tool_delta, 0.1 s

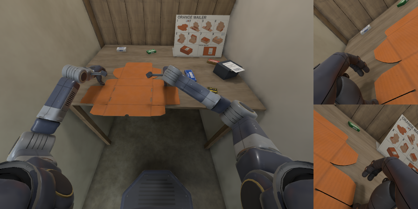R 57 415 557, 1 94 35, 4 -35 94, 57, tips 15 11 124, 24 82 125, 6 83 125, -10 40 66, -21 39 59. L -345 415 568, -2 94 35, 5 35 -93, 58, tips 15 -10 124, 24 -83 126, 6 -83 125, -10 -40 66, -21 -39 60. Base. Head 0 50. Camera 443, 0 77 64, 100 0 0

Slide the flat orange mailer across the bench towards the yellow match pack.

R482477496506500499507t499493500i500500500m499500500r499500500l501500500 L517523496495502506507t502506500i500500500m501499500r500500500l500500500
